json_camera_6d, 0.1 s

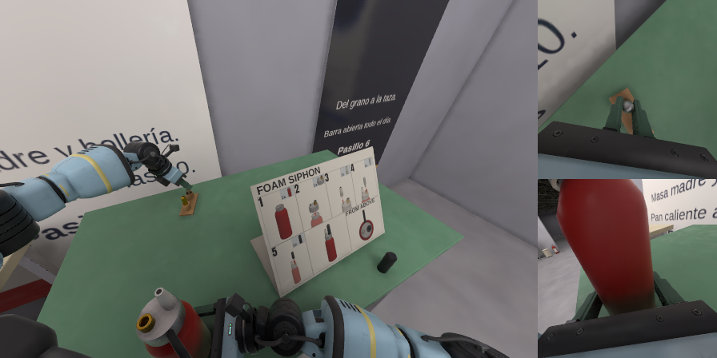R -172 321 353, -98 20 4, -9 -60 79, 76. L -327 27 711, 25 50 83, 83 34 -45, 17. Base. Head 12 37. Camera 523, 0 -80 -60
{"right": {"position": [-0.172, 0.321, 0.353], "rotation": [-0.184, -0.771, -0.609, -0.091, -0.604, 0.792], "gripper": 0.076}, "left": {"position": [-0.327, 0.027, 0.711], "rotation": [0.504, -0.800, 0.325, 0.825, 0.335, -0.455], "gripper": 0.017}, "base": [0.000, 0.000, 0.000], "head": [0.210, 0.647]}

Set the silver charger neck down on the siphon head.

{"right": {"position": [-0.172, 0.320, 0.353], "rotation": [-0.185, -0.769, -0.612, -0.091, -0.607, 0.790], "gripper": 0.064}, "left": {"position": [-0.326, -0.002, 0.683], "rotation": [0.540, -0.783, 0.309, 0.800, 0.362, -0.479], "gripper": 0.011}, "base": [0.000, 0.000, 0.000], "head": [0.208, 0.647]}
